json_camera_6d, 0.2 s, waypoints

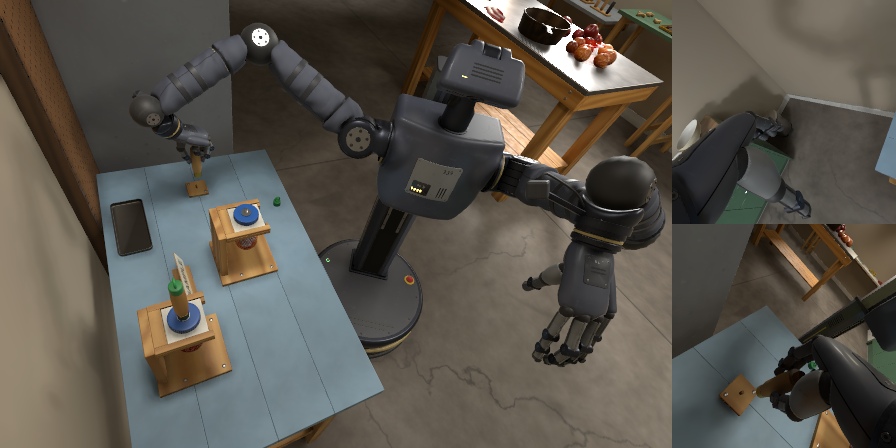R -402 -190 1070, -18 63 76, 76 -40 51, 19, tips 15 29 124, 23 63 125, 6 63 125, -9 40 59, -21 40 54. L 304 143 569, -19 62 76, 16 -74 65, 96, tips 15 12 123, 21 -106 124, 4 -106 125, -13 -107 122, -28 -104 102. Base. Camera 915, 19 -62 -76
{"right": {"position": [-0.402, -0.190, 1.070], "rotation": [-0.626, -0.669, 0.400, 0.758, -0.401, 0.515], "gripper": 0.019, "thumb": [0.015, 0.029, 0.124], "index": [0.023, 0.063, 0.125], "middle": [0.006, 0.063, 0.125], "ring": [-0.009, 0.040, 0.059], "little": [-0.021, 0.040, 0.054]}, "left": {"position": [0.304, 0.143, 0.569], "rotation": [-0.970, -0.240, -0.040, 0.157, -0.744, 0.650], "gripper": 0.096, "thumb": [0.015, 0.012, 0.123], "index": [0.021, -0.106, 0.124], "middle": [0.004, -0.106, 0.125], "ring": [-0.013, -0.107, 0.122], "little": [-0.028, -0.104, 0.102]}, "base": [0.000, 0.000, 0.000]}

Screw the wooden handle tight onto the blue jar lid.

{"right": {"position": [-0.341, -0.183, 1.000], "rotation": [-0.980, -0.178, -0.087, 0.082, -0.765, 0.639], "gripper": 0.005, "thumb": [0.017, 0.047, 0.118], "index": [0.023, 0.054, 0.122], "middle": [0.005, 0.053, 0.122], "ring": [-0.009, 0.041, 0.057], "little": [-0.021, 0.042, 0.051]}, "left": {"position": [0.304, 0.144, 0.569], "rotation": [-0.970, -0.241, -0.040, 0.158, -0.744, 0.650], "gripper": 0.096, "thumb": [0.015, 0.012, 0.123], "index": [0.021, -0.106, 0.124], "middle": [0.004, -0.106, 0.125], "ring": [-0.013, -0.107, 0.122], "little": [-0.028, -0.104, 0.102]}, "base": [0.000, 0.000, 0.001]}
